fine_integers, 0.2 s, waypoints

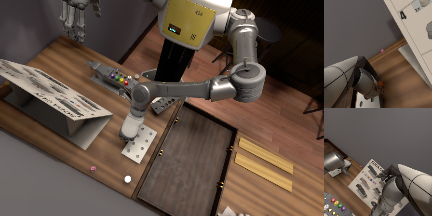R 514 -258 374, 0 0 -100, 100 0 0, 104, tips 9 -10 133, 25 112 135, 7 113 135, -11 113 131. L 698 -44 45, 0 0 -100, -100 -2 0, 4, tips 16 -35 134, 17 -63 136, 7 -48 70, -11 -45 62. Base. Camera 882 40 766, -46 1 -89, -34 92 19
51400,-25834,37405,-22190,-22197,17,10370,876,-998,13307,2491,11225,13492,654,11268,13534,-1140,11309,13134,69793,-4425,4482,22452,-21958,-21,375,1601,-3520,13433,1720,-6261,13553,714,-4769,6987,-1062,-4470,6186,0,0,0

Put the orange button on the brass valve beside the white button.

51432,-25833,37395,-22200,-22207,18,10370,876,-993,13308,2491,11221,13493,654,11266,13535,-1140,11305,13136,69779,-4415,4702,22451,-21949,-37,0,1698,-4957,12985,1955,-4856,13038,707,-4760,6876,-1064,-4614,6027,-60,3,0
